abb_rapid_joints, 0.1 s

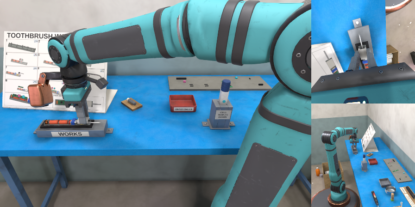R joints -59 -10 116 0 75 -33, 311 408 59, 0 0 -100, -100 -2 0, 21. Camera -250 168 460, 85 1 -53, 1 -100 0
MoveAbsJ [-58.5,-10.5,115.6,0.0,75.0,-32.5], vmax, fine, tool0;
g_MoveTo 21.0;

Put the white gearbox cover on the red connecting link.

MoveAbsJ [-58.5,-10.4,115.9,0.0,74.7,-32.6], vmax, fine, tool0;
g_MoveTo 0.1;
